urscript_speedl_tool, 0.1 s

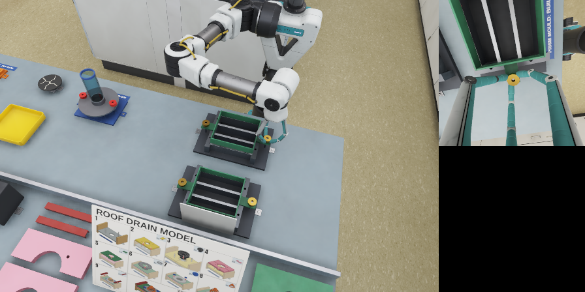R 230 938 678, 1 100 0, 84 0 54, 21, tips 0 -16 198, 20 6 199, -13 6 198. Base. Camera 1861, 4 83 56, 100 -5 0

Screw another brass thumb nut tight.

speedl(in_tool([0.000, 0.000, 0.000, 0.00, 0.00, 0.00]), a=5)
rq_move(245)
set_thumb([0.010, -0.012, 0.004])
set_index([0.000, 0.000, 0.000])
set_middle([0.000, 0.000, 0.000])
set_base([0.000, 0.000, 0.00])
